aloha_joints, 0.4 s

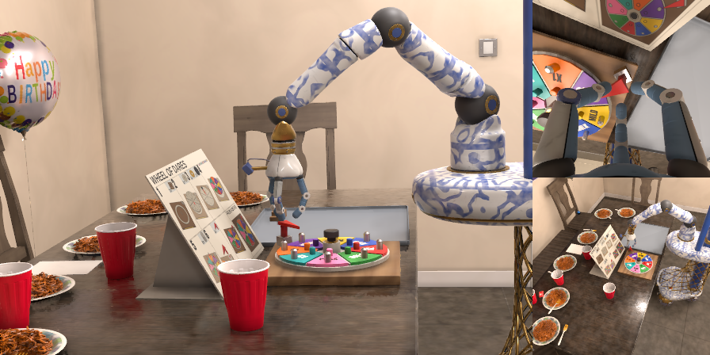R joints -40 47 -24 89 25 48 109, 543 213 865, 1 2 -100, -22 -97 -2, 34, tips 0 -25 147, 21 12 146, -22 13 147. Torso joints 538. Base. Camera 257 2269 1292, 16 -97 -16, -99 -15 -5
[-0.692, 0.819, -0.419, 1.555, 0.433, 0.837, 1.900, 0.24, 0.000, -0.025, 0.147, 0.021, 0.012, 0.146, -0.022, 0.013, 0.147, 0.538, 0.000, 0.000, 0.000]

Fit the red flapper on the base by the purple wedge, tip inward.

[-0.763, 0.617, -0.472, 1.757, 0.374, 0.850, 1.914, 0.24, 0.000, -0.025, 0.147, 0.021, 0.013, 0.146, -0.022, 0.013, 0.147, 0.538, 0.000, 0.000, 0.000]
